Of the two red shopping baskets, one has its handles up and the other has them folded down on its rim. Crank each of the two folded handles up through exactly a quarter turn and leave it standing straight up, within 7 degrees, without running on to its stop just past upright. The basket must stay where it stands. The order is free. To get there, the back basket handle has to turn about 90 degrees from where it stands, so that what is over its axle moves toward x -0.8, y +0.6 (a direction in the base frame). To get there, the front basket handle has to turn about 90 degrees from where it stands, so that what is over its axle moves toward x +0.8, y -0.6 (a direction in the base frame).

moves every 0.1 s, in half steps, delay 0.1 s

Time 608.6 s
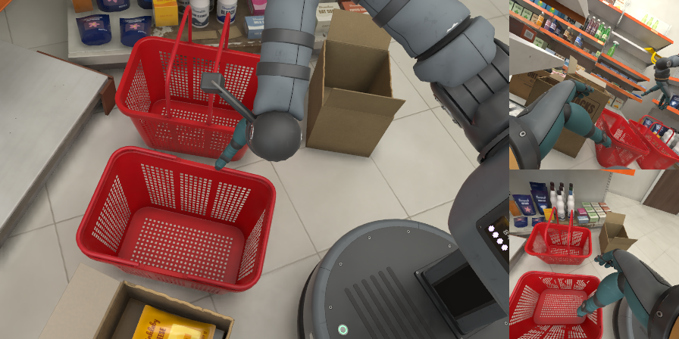C558 R516655356465593511550509586096t515488623i521606624m504606625r487607622l472604602e531568375 L566679247461519590587540529096t515512623i521394624m504394625r487393622l472396602e654645227

hold
Rm500498500
Ri498500500m500481499r500489501l500498501
Ri496500500m500456485r500458494l502476507
Ri495500500m502445462r502437467l506446496
Rm502459456r503450448l507439468
Ri498500500m502483469l505462455
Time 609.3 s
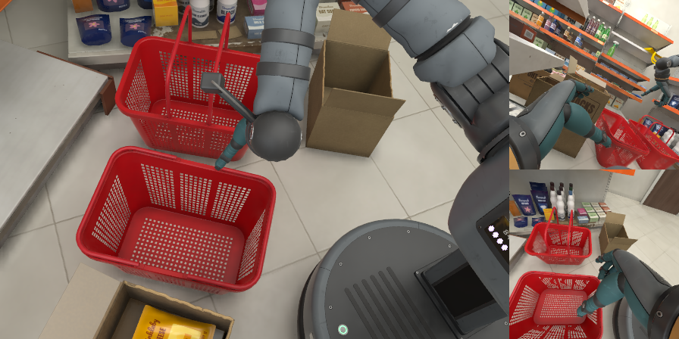C558 R516655356465593511550509586076t515488623i517605624m505552599r488550602l476562605e531568375 L566679247461519590587540529096t515512623i521394624m504394625r487393622l472396602e654645227

Rl501489465
Rm500499494l500500486
Ri500499500m500500496r500500495l500501494
R492500499496498499500t500506501i500494501 L500494500
R475504496488492498500t500511501i500489501 L502486500
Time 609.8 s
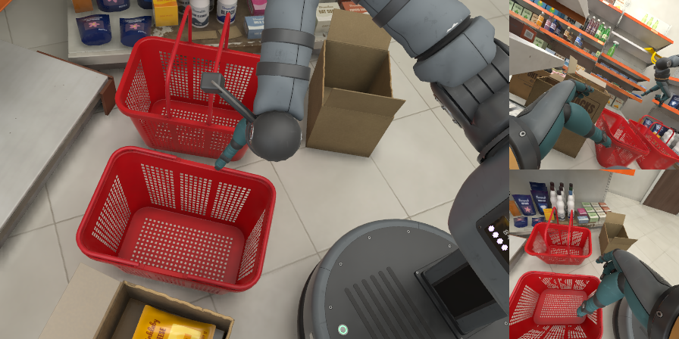C558 R516655356465593511550509586071t515488623i516604624m506544575r490540568l478538561e531568375 L566679247461519590587540529096t515512623i521394624m504394625r487393622l472396602e654645227

R457506494479488497500t500512501i500486501 L502478500
R443506494473484498500t500513500i500486500 L500470500
R437504495472478500500t500512500i500487500 L500468500
R437502497474476502500t500513500i500487500 L502466500
R439498499476474503500t500513500i500495500 L502466500
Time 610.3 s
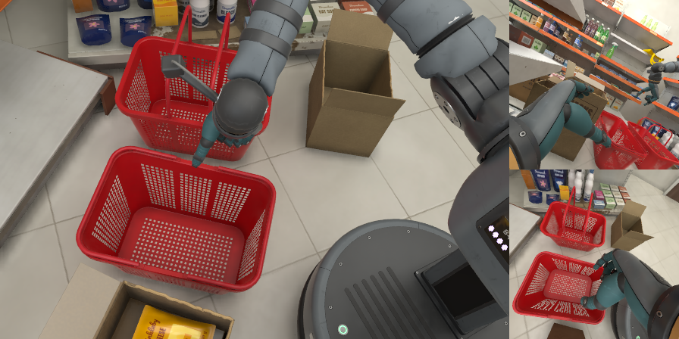C558 R501657354467593485537527589041t515507624i516583625m506544575r490540566l478539560e538572383 L566671247461519590587540529096t515512623i521394624m504394625r487393622l472396602e657642226

R439496501477472507500t500510500i500495500 L502466500
R442496502479472509500t500502500i500496500 L502468500
R444496504483472511500t500502500 L500468500
R444496506486470512500t500502500i500497500l500500499 L500468500
R447496510486468514500t501513498i501488498m500500497r500501498l500501498 L502466500
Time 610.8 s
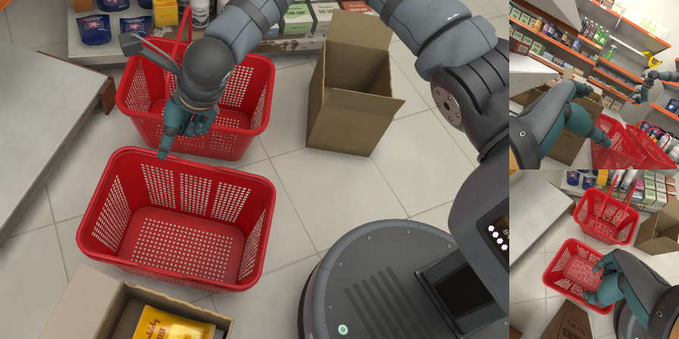C558 R485656353469585459511547588027t515517624i516575625m506544575r490540566l478539560e544581391 L566662247461519590587540529096t515512623i521394624m504394625r487393622l472396602e661637223

R449496510488468514500t500502500i500498500m500500499r500501500l501500500e521564519 L502470500
R451498509490468516500t500498500i499503500m500500501e516564512 L502478500
R455500513494470517500i499506501r500500501l500500501e511550504 L502486500
R458502514497470519500m500500501e508542501
R458502516499470520500e506536499
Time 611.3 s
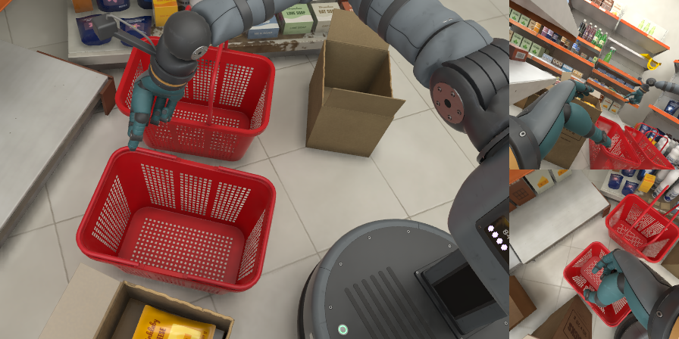C558 R471655356473577442478554581024t515520624i515574625m506544575r490540566l479539560e549595394 L566656247461519590587540529096t515512623i521394624m504394625r487393622l472396602e663634221

R460504518501470522500 L500500500
R462506520505470521500
R466506519507472521500
R468508517509474523500
R468512515511474523500
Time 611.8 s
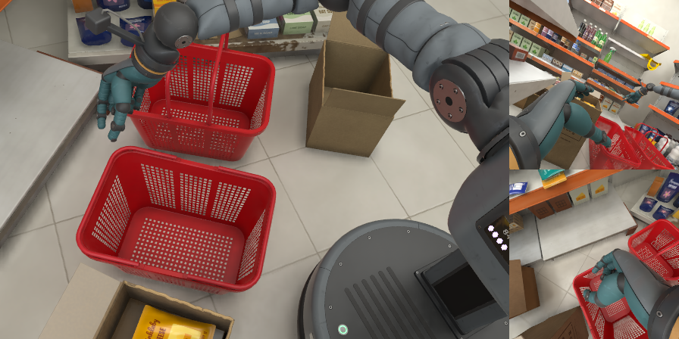C558 R460657361475573437446544572025t515519624i515574625m506544575r490540566l478539560e550602394 L566656247461519590587540529096t515512623i521394624m504394625r487393622l472396602e663634221

R468512513511474521500
R471514510513474520500
R473516506517474522500
R472518504517476522500
R474518500519478519500
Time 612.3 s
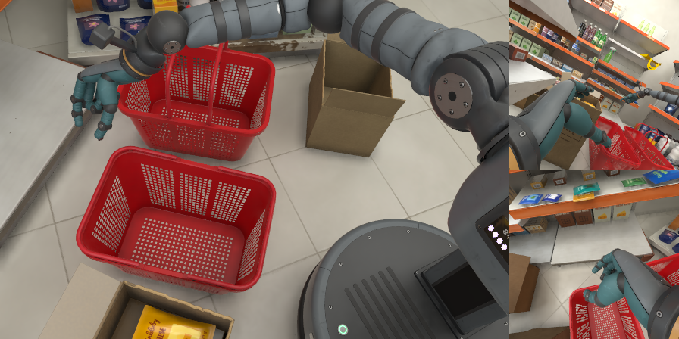C558 R451662364476577440423522559025t515519624i515574625m506544575r490540566l478539560e548610391 L566656247461519590587540529096t515512623i521394624m504394625r487393622l472396602e663634221

R473518496521478519500
R477514495519480517500
R483512496514484514500
R490508497509490509500
hold
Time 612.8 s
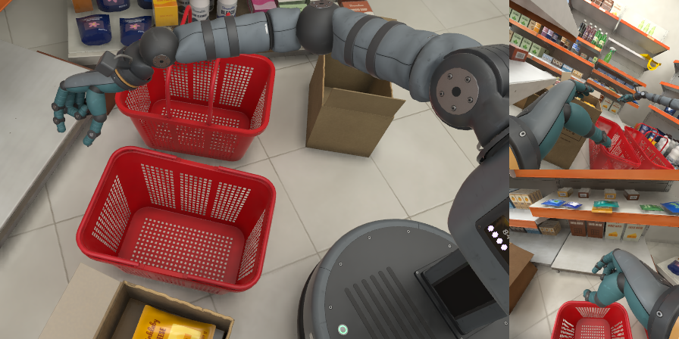C558 R445667363475582448411501546025t515519624i515574625m506544575r490540566l478539560e545617386 L566656247461519590587540529096t515512623i521394624m504394625r487393622l472396602e663634221

hold
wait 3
R504496499
hold
R502496500
hold
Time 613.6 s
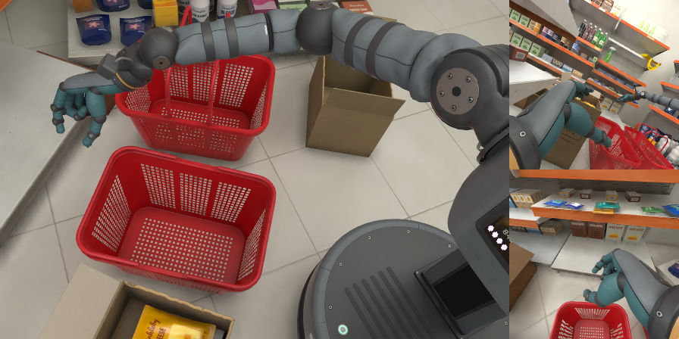C558 R445666363474582449411500545025t515519624i515574625m506544575r490540566l478539560e545618386 L566656247461519590587540529096t515512623i521394624m504394625r487393622l472396602e663634221

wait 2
R502504500e500510498 L502506500e499510506
R502516500e500522498 L502518500e499522506
R502530500e500532498 L502530500e500532500
R500538500e500540498 L500538498e500540498
R500544500e500546498 L500548498e498546500
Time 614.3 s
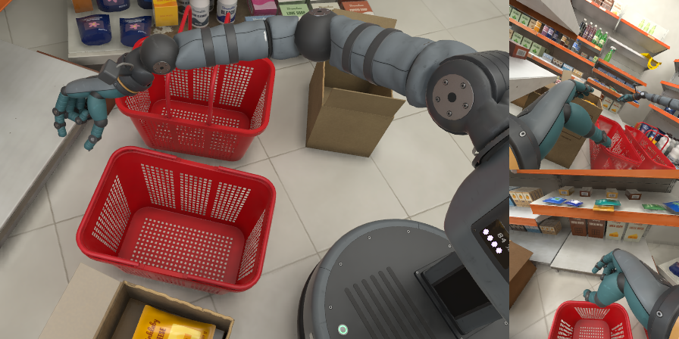C558 R445671363474582449411500545025t515519624i515574625m506544575r490540566l478539560e545622385 L566660247461519590587540529096t515512623i521394624m504394625r487393622l472396602e663638222

R500550500e499548496 L502552500e496548503
R502548498e499546496 L502550500e498546502
R502542498e500542498 L502544500e498542500
R502536500e500540500 L502538500e500538498
R502536500e500540500 L502538500e500538498
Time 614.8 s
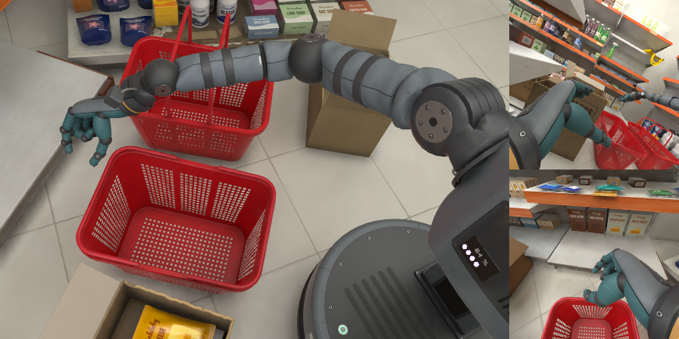C558 R445684363474582449411500545025t515519624i515574625m506544575r490540566l478539560e545634385 L566674247461519590587540529096t515512623i521394624m504394625r487393622l472396602e663651222

R502538500e500540500 L500540500e500540500
R500536500e500538500 L500538500e500540500
R500536500e500540500 L502536500e500540500
R500536500e500540500 L502538500e500540498
R502540500e500542500 L500542500e500542498
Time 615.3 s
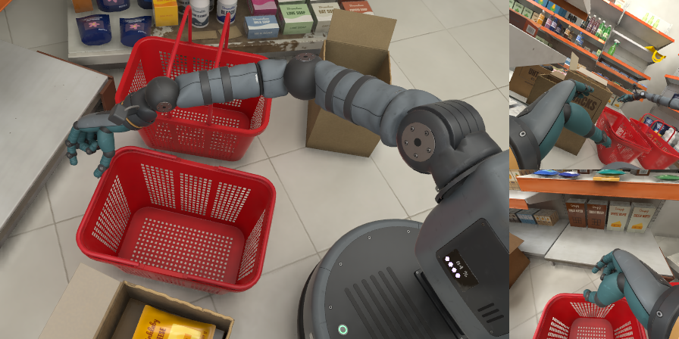C558 R445695363474582449411500545025t515519624i515574625m506544575r490540566l478539560e545645385 L566684247461519590587540529096t515512623i521394624m504394625r487393622l472396602e663662222

R502540500e500542500 L500542500e500542500
R502540500e500542500 L502542500e500542500
R500540500e500542500 L502540500e500542500
R500538500e500542500 L502538500e500540498
R502530500e500538502 L500532500e502538498
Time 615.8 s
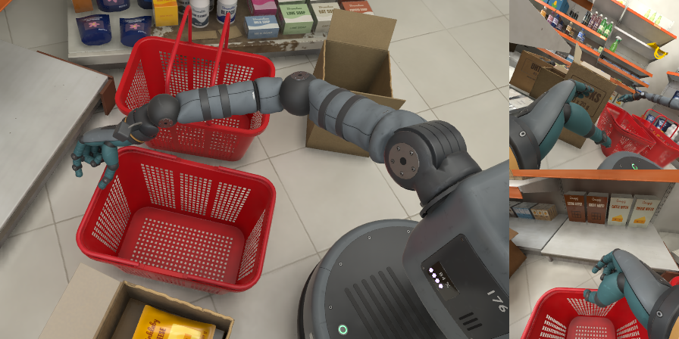C558 R445706363474582449411500545025t515519624i515574625m506544575r490540566l478539560e545657385 L566696247461519590587540529096t515512623i521394624m504394625r487393622l472396602e663674222

R502520500e501528504 L500522500e502528498
Re500514502 L502510500e502514498
hold
hold
hold
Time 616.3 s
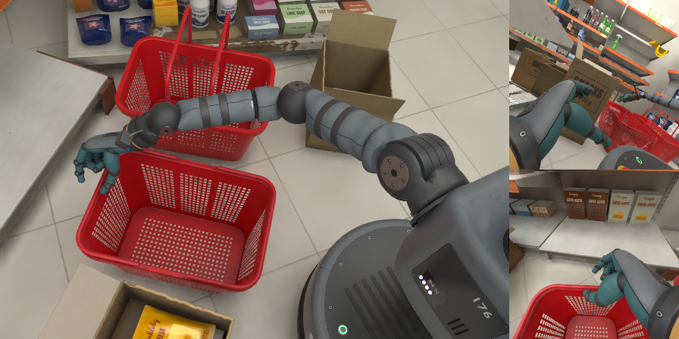C558 R445711363474582449411500545025t515519624i515574625m506544575r490540566l478539560e545663386 L566701247461519590587540529096t515512623i521394624m504394625r487393622l472396602e663679222

hold
R502520498t500502500i500498500
R502538498t500507500i500493500
R500540498500500502500t500512500i500488500
R500532500t500511500i500488500
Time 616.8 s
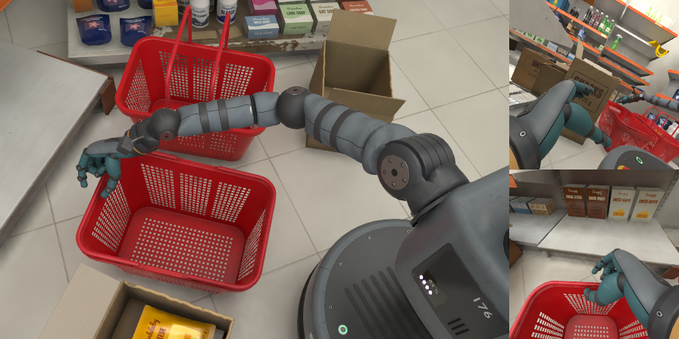C558 R445717363474582449411500545019t515524624i515570626m506544574r490540566l478539560e545665384 L566701247461519590587540529096t515512623i521394624m504394625r487393622l472396602e663679222

R502524500t500510500
R500512500t500503500i501494500
R500506500t499498500i500498500
Rt500502499i501496499m500500499r500500499l500500499
Rt500506498i501494498m500500497r500500497l500500498
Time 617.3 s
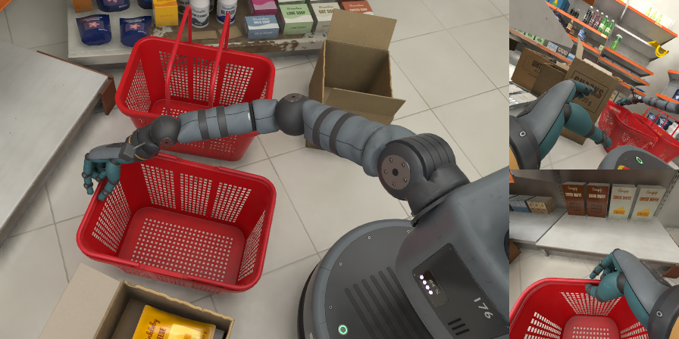C558 R445721363473582449411499545006t516530624i516559626m506544574r490540566l479539560e545668382 L566701247461519590587540529096t515512623i521394624m504394625r487393622l472396602e663679222

Rt500507498l500500497
Rm500500497r500500497
R502504500m500500497r500500497l500501498
Rm500500497l500501498 L500500500
Rm500500497r500501498
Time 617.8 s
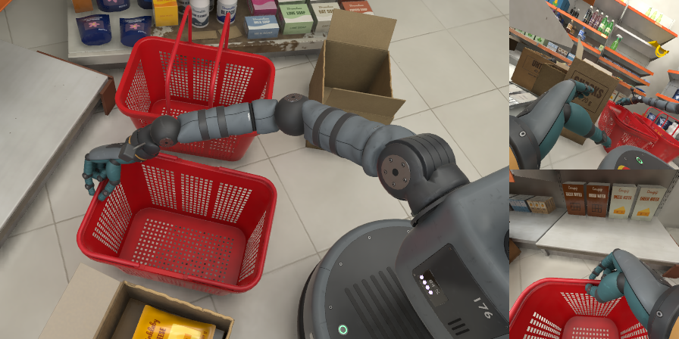C558 R445721363474582449411499545003t516531624i517555624m506544570r490540562l478540556e545668382 L566701247461519590587540529096t515512623i521394624m504394625r487393622l472396602e663679222

Rt499508498i500497499l500500498
R502498500m500500498r499501498
R502492500
R502480500t500508498m500500498r500501498l500501499
R502468500t501507499r500501498l500501499
R508452499t501503500i500499500r500500499
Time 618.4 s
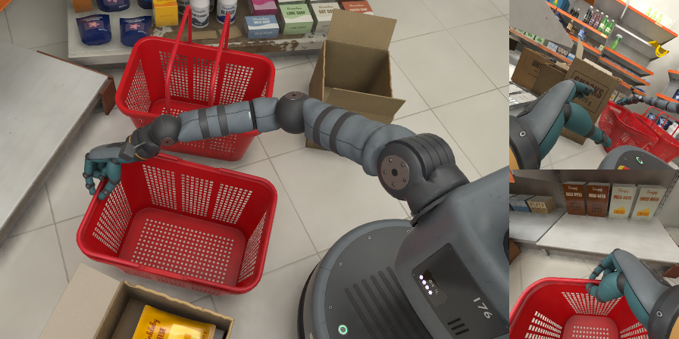C558 R445719363474582449411500545002t515533624i516554624m506544567r490542559l478541554e545667383 L566701247461519590587540529096t515512623i521394624m504394625r487393622l472396602e663680222

R514442498m500500501r500500501l501499501
R524436497
R530434496t501504499i500497499
R532446495m500500501r500500501l500500501
R529462492e515446522
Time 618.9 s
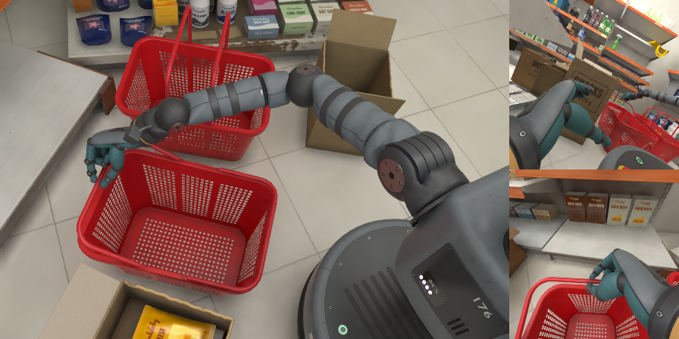C558 R450704362473582449411499546002t515534624i516556625m506544567r490542559l479540554e549654392 L566701247461519590587540529096t515512623i521394624m504394625r487393622l472396602e663679222

R529470490e520478515
R531472489e526514510
R541468490e544542510
R557462490
R569466488i501495499
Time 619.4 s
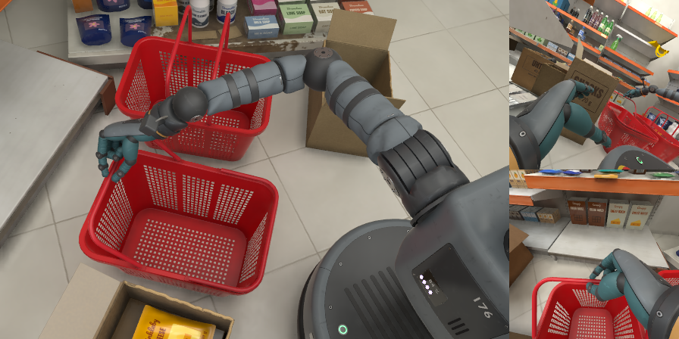C558 R458694360473582449411499545000t515535624i516556625m506544568r490542560l478540555e556651396 L566701247461519590587540529096t515512623i521394624m504394625r487393622l472396602e663679222

R571478488
R563488489t501503499r500500499
R555496490i501494498m500500499l500500499
R543500492
R531504493t499503500
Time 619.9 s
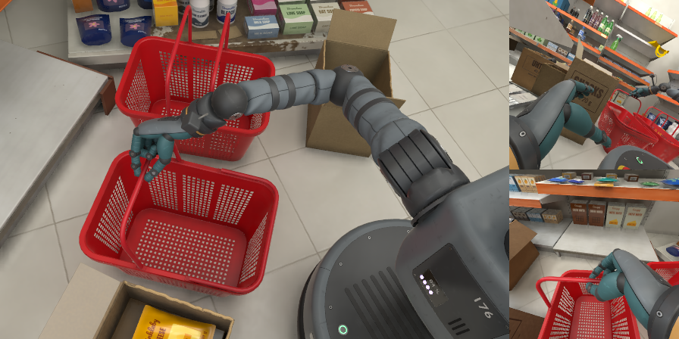C558 R475687357473582449411499546001t516534624i517556625m506544567r490542560l478540554e571662397 L566701247461519590587540529096t515512623i521394624m504394625r487393622l472396602e663679222

R518506497
hold
Ri500496499
Rt500502499i500497499
Ri500498499m500500501r500500501l501500501
R502506500t500501500i500499500l500500501
Rt500500501i501500500m500500499r500500499l499500500
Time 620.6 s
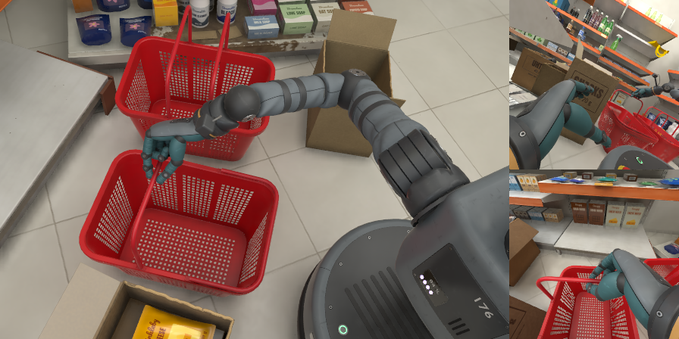C558 R479686356473582450411499545002t516534624i516556625m506544567r490542560l479540554e574663397 L566701247461519590587540529096t515512623i521394624m504394625r487393622l472396602e663679222

R500504500t500499500i500501500m500500499r500500499l499500500
R500502500t500498500i500501500
R500496500t500497500i499502500
R502486500t500495500i499504500
R502468500t500491500i499511500m500499503r500500502l501500502
R500456498t500488500i499515500m500498504r500500503
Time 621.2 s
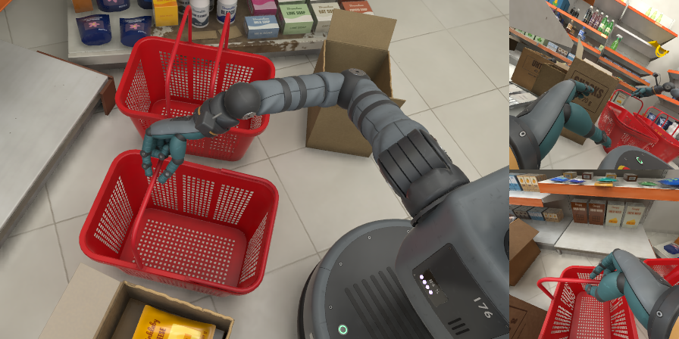C558 R479684356474582449411500545008t515529625i516560625m506544567r490542559l478540554e574663397 L566701247461519590587540529096t515512623i521394624m504394625r487393622l472396602e663679222

R500464498t500491500m500499504r500500504
Rm500499503l500500502
Rm500501504
Ri500501500r500500502l500500502
Rl500500502
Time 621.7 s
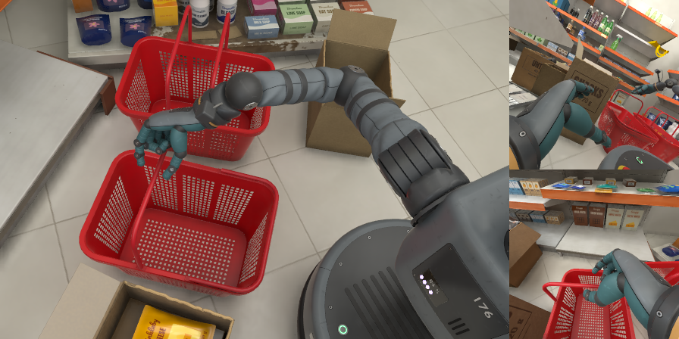C558 R479679356474582449411500545024t515519625i515574626m506543573r490542563l478540557e572661397 L566701247461519590587540529096t515512623i521394624m504394625r487393622l472396602e663679222

hold
Rr500499501
R500500502
Rl501499501
Rr500499501
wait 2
R500496500 L500498500
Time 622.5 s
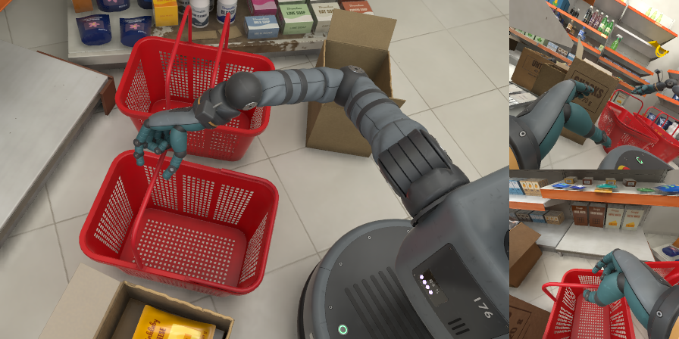C558 R479679356474582449411500545025t515519625i515574626m506543574r490540566l479539560e572662397 L566701247461519590587540529096t515512623i521394624m504394625r487393622l472396602e663679222

R500488500e498488500 L500490500e500490500
R500474500e500474500 L500476500e500476500
R502462500e500462500 L502462500e500464500
R502452500e498458500 L502452500e502456498
R502450498e496456501 L502450500e501454496
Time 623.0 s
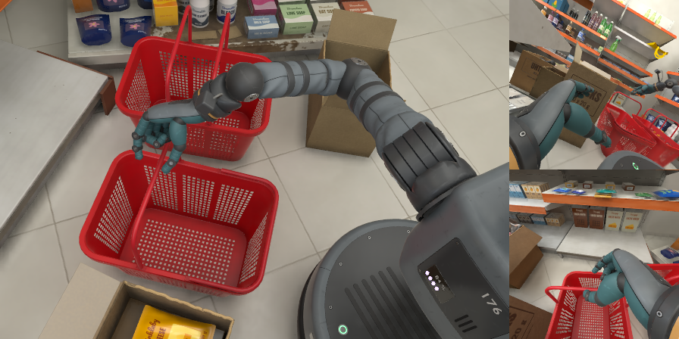C558 R479672356474582449411500545025t515519625i515574626m506543574r490540566l479539560e572657397 L566695247461519590587540529096t515512623i521394624m504394625r487393622l472396602e663675221

R500454498e498458500 L500456500e500458498
R500458500e500460500 L500460500e500460500
R502458502e500460500 L502460500e500460500
R502460500e502462500 L502462500e500462502
R502462500e500462500 L502462500e498462502
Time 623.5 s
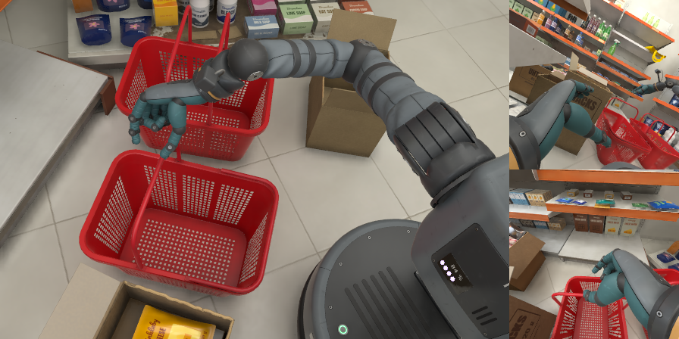C558 R479660356474582449411500545025t515519625i515574626m506543574r490540566l479539560e571645397 L566682247461519590587540529096t515512623i521394624m504394625r487393622l472396602e664662221

R500462500e500460500 L500462500e498462500
R502460500e500460500 L500462500e500462500
R502462500e502462500 L502464500e498462500
R502472500e504464499 L502472500e497466505
R500486500e504478499 Le497482505
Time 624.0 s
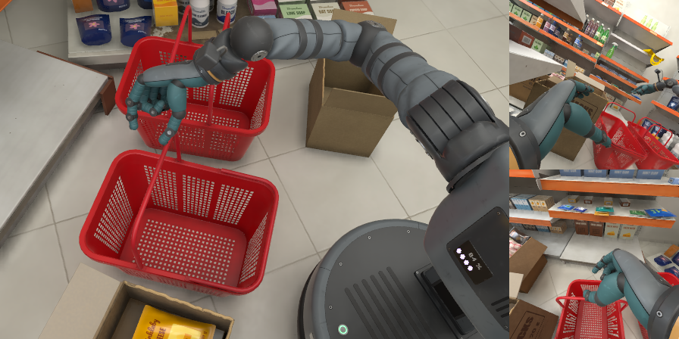C558 R479649356474582449411500545025t515519625i515574626m506543574r490540566l479539560e571634397 L566672247461519590587540529096t515512623i521394624m504394625r487393622l472396602e664652221

L500498500
hold
hold
hold
R518516495501496504500
R537538493501492506500
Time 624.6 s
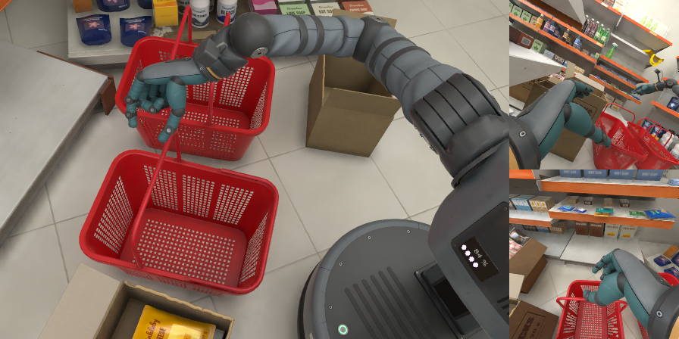C558 R479649356474582449411500545025t515519625i515574626m506543574r490540566l479539560e572631397 L566671247461519590587540529096t515512623i521394624m504394625r487393622l472396602e663649222

R553554488501488508500
R562564483501486506500
R566568480503488504500
R566568478502490502500
R566568478502490500500e572522469
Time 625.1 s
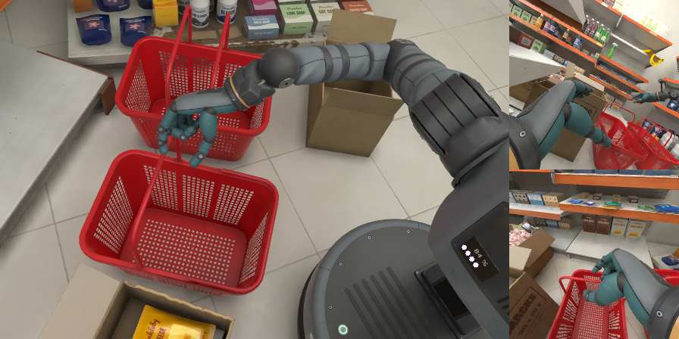C558 R493664352475581447407494536025t515519625i515574626m506543574r490540566l479539560e590640393 L566671247461519590587540529096t515512623i521394624m504394625r487393622l472396602e663649222

R567568476500490498500e569524462
R565566474499490496500e564514466
R565566472499492494500
R562568471497492494500
R562568471497494494500
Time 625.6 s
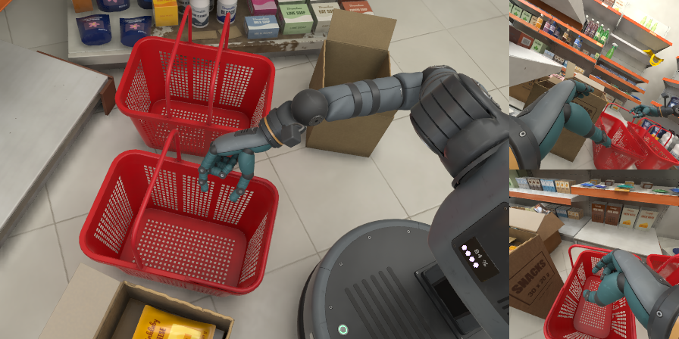C558 R511683345481582446404496528025t515519625i515574626m506543574r490540566l479539560e608644384 L566671247461519590587540529096t515512623i521394624m504394625r487393622l472396602e663649222

R562568469499496496500
R562568467499496496500
R560568465497496496500
R556566466500496498500
R546556471
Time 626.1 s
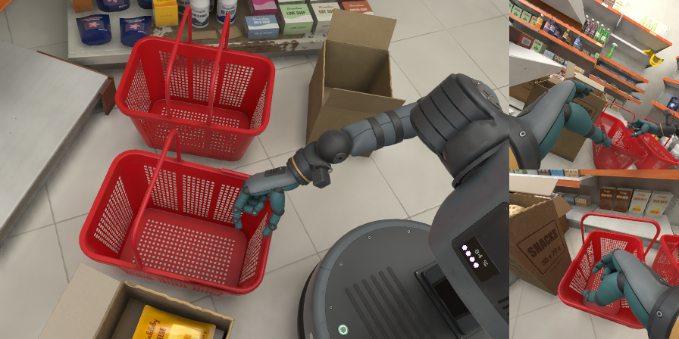C558 R529702336487581443403500524025t515519625i515574626m506543574r490540566l479539560e620644376 L566671247461519590587540529096t515512623i521394624m504394625r487393622l472396602e663649222

R533542477500498500500
R516522487500498500500
R503506495
hold
hold
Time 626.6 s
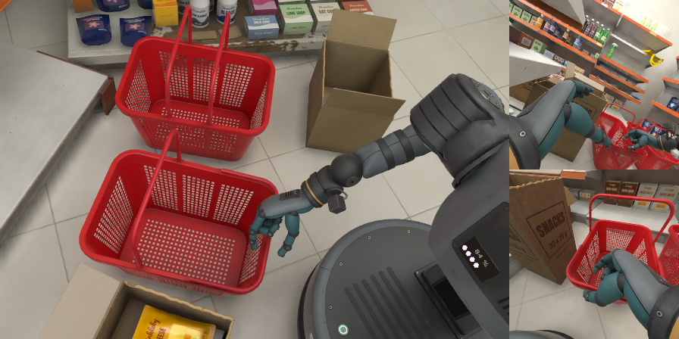C558 R536712331487582444402500522025t515519625i515574626m506543574r490540566l479539560e623645372 L566671247461519590587540529096t515512623i521394624m504394625r487393622l472396602e663649222

hold
hold
R498500502
hold
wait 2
R500520500t500507500i500494500
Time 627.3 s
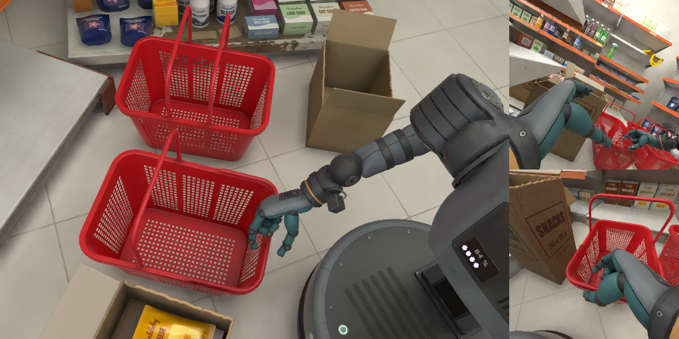C558 R536711331488582444402500522025t515519625i515574626m506543574r490540566l479539560e623645372 L566671247461519590587540529096t515512623i521394624m504394625r487393622l472396602e663649222

R500538502t500512500i500488500
R500540502502500502500t499513500i500487500
R500532500t500507500i501492500
R502522500t500506498i501494498m500500499r500500499l500500499
R500514500t500502500i500497500m499500500r499500500l500501500
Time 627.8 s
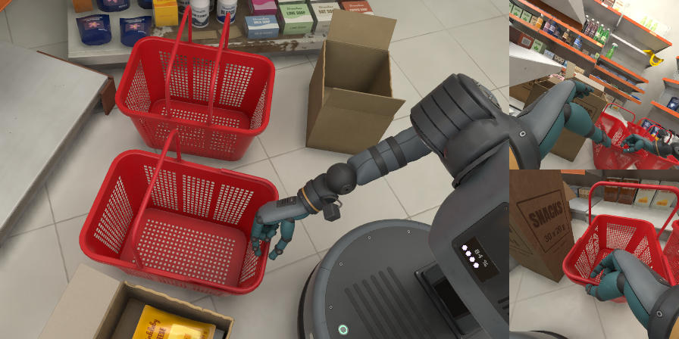C558 R536720331487582445402499522006t515532625i516561626m506543574r490540566l479539560e620648372 L566671247461519590587540529096t515512623i521394624m504394625r487393622l472396602e663649222

R500508500t500501500i500498500l500500501
Rt500505499i500495499m500500499r500501499l500500499
Rt500507498i501494498m501500497r500500497l500500497
Rt500508498i501493498
Rm500500497r500500497l501500497
Rm500500497r500500497l501501498
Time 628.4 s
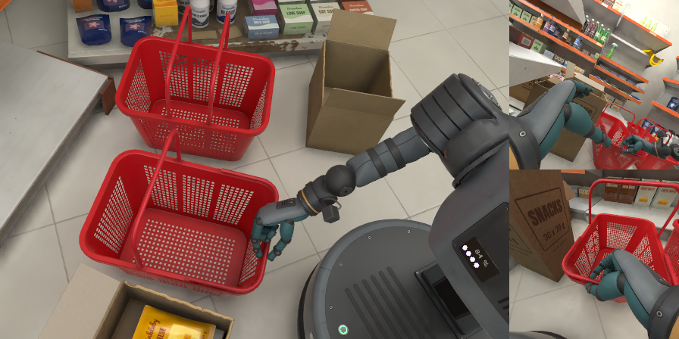C558 R536721331487582444402499522002t516534624i516558625m507543571r490540564l478539557e619648372 L566671247461519590587540529096t515512623i521394624m504394625r487393622l472396602e663649222

Rm500500497r500501498l500501498
hold
hold
R500500500m500500499r500501498
R500494500m500501498l501500499
R500482500t499507498r500501498
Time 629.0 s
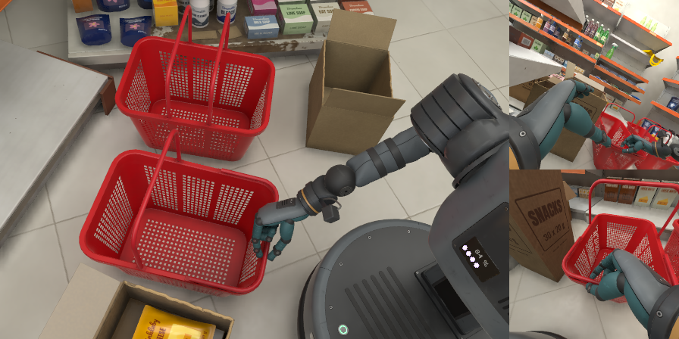C558 R536721331487582444402499522001t516534624i516557625m507544568r490541561l478540555e619648372 L566671247461519590587540529096t515512623i521394624m504394625r487393622l472396602e663649222

R498470502t500505499m500500498l500500499
R492456503t500502499i501497499m500499500
R486444504
R478436503t499503499i500497499m500500501r500500501l501500501
R471434506m500500501
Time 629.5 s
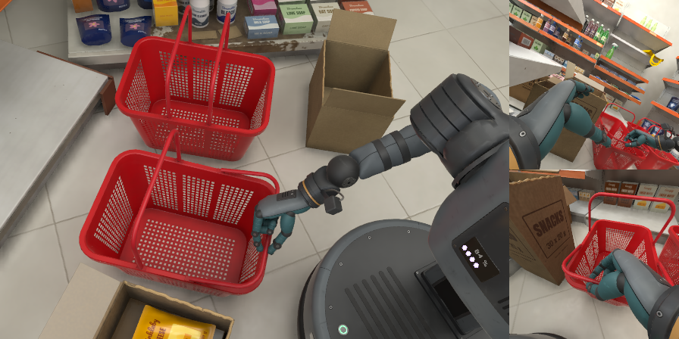C558 R534711331487582445402499522000t516535624i517556625m507544566r490542559l478540553e622646372 L566671247461519590587540529096t515512623i521394624m504394625r487393622l472396602e663649222

R459434508
R447436510r500500501
R439442513t501502500m500500501
R435452514
R435464514t501501500
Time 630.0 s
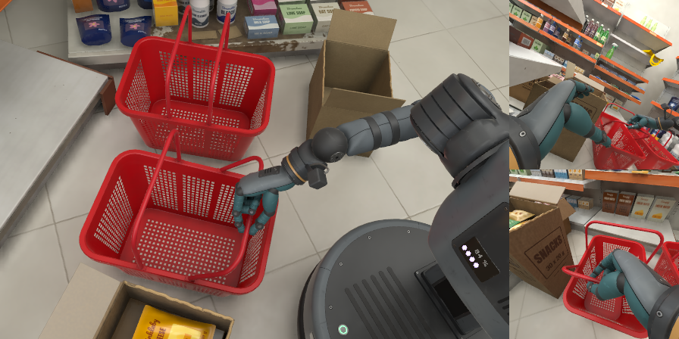C558 R522694334487582445402499522000t515537624i516556625m507544567r490542560l479540554e615647376 L566671247461519590587540529096t515512623i521394624m504394625r487393622l472396602e663649222

R435472514
R442482515t500503499i501496499
R451490513m500500499r500500499
R465494509i501495499l500500499
R477496505
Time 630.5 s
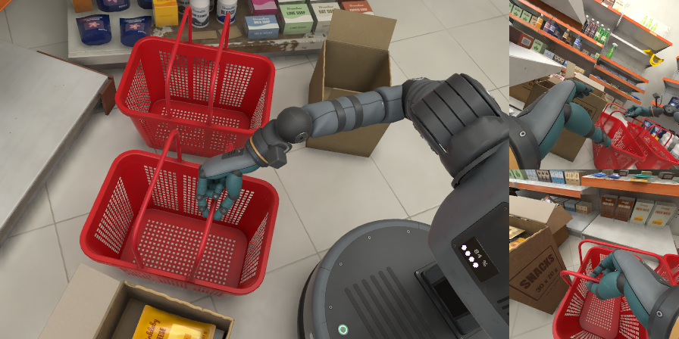C558 R505687338487582444402500522000t516538624i516557625m507544568r490542560l479540554e598651383 L566671247461519590587540529096t515512623i521394624m504394625r487393622l472396602e663649221

hold
R498498500t499501500i500497499
Rt499500500i500498499m500500501r500500501l500500501
Ri500499499m499500502r500500502l500500502
Rt501500500i500499500m499500503r500499502l500499502
R500498502i500499500r500499502l501499502
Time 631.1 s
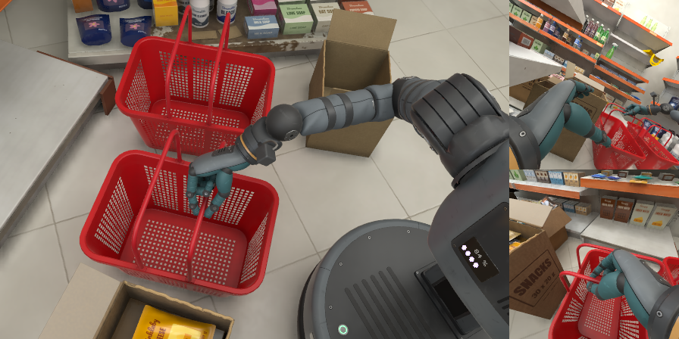C558 R502687338487582445402499522000t515536624i516557625m506544568r490541561l478540555e595651383 L566671247461519590587540529096t515512623i521394624m504394625r487393622l472396602e663649222

Rt500501500i500499500m500500501r500500501l501500500
Rt499500500m501500498r500501499l500501499
R502498500t500499500i500501500
Rt500498500i500502500
R500494500t500498500i500503500
R500488500t500497500i500503500
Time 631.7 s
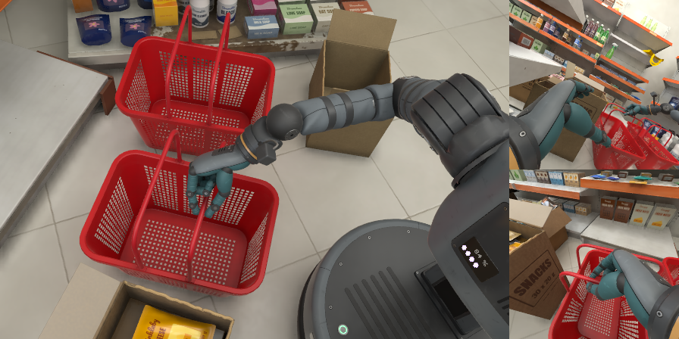C558 R502687338487582445402499522001t515535624i516558626m507544568r490542561l478540555e595651383 L566671247461519590587540529096t515512623i521394624m504394625r487393622l472396602e663649222

R502468500t500492500i499509500m499500502r500499502l500500501
R502436500t500487500i499514500r500499503l500500502
R500414500t500483500i499517500m499501503r500498503
R502410498m500500502r500500502l500500502
R502430498m500500502r500500502
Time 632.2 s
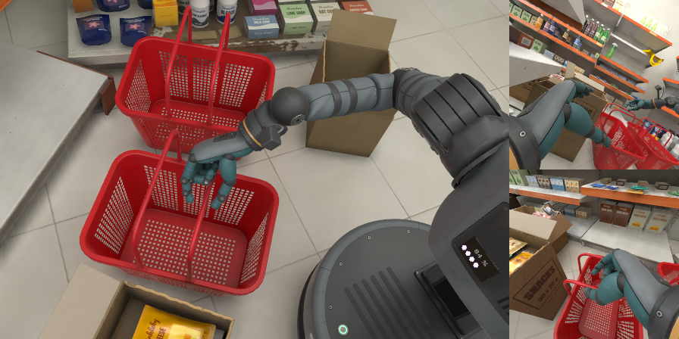C558 R502674338487582445402499522022t515521624i515573626m506544570r491540563l478540557e593648387 L566671247461519590587540529096t515512623i521394624m504394625r487393622l472396602e663649222

R500468500i500502500m500499503l501499502
R500492500m500500503
hold
hold
hold
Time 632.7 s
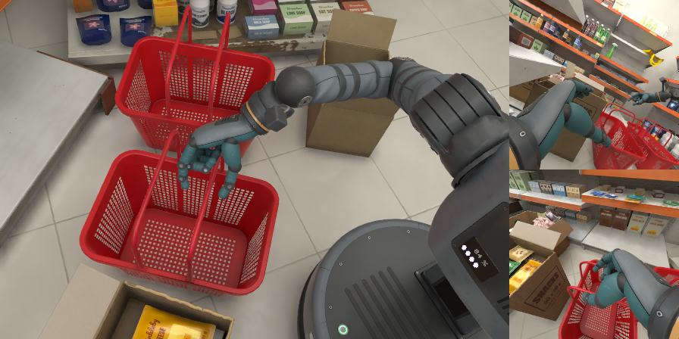C558 R502664338487582445402499522032t515514624i515579626m506544574r491540565l479539559e590646389 L566671247461519590587540529096t515512623i521394624m504394625r487393622l472396602e663649222

hold
R502500500
hold
hold
hold
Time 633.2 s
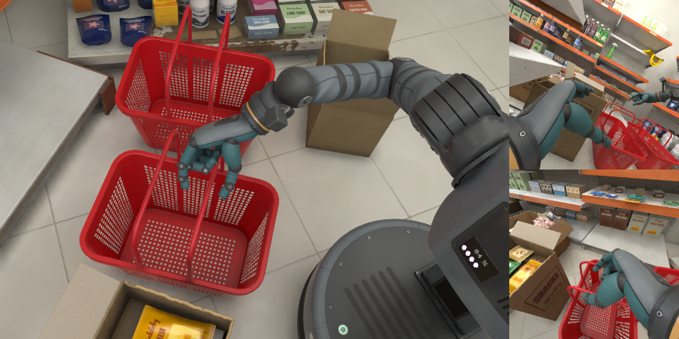C558 R502664338487582445402499522033t515514624i515579626m506544574r491540565l479539559e590646389 L566671247461519590587540529096t515512623i521394624m504394625r487393622l472396602e663649222

hold
hold
hold
hold
hold
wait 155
done
